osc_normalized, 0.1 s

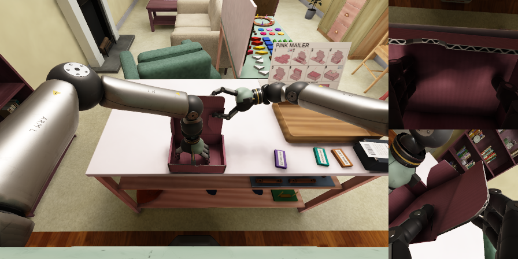R 611 -79 1024, -3 97 -25, 58 22 79, 53, tips 0 -38 145, 23 35 146, 0 33 147, -23 33 146. L 493 6 819, 0 -1 -100, 2 100 -1, 112, tips 0 66 144, 23 -64 146, 0 -64 147, -23 -64 147. Base. Head 0 52. Camera 126 -1 1485, 62 0 -78, 0 -100 0

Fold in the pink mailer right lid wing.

[-0.014, 0.002, 0.001, -0.007, -0.104, 0.016, 0.40, 0.000, 0.000, 0.000, 0.000, 0.000, 0.000, 0.000, 0.000, 0.000, 0.000, 0.000, 0.000, 0.000, 0.000, 0.000, 0.000, 0.000, 0.000, -0.54, 0.000, 0.000, 0.000, 0.000, 0.000, 0.000, 0.000, 0.000, 0.000, 0.000, 0.000, 0.000, 0.000, 0.000, 0.000, 0.000, 0.000]
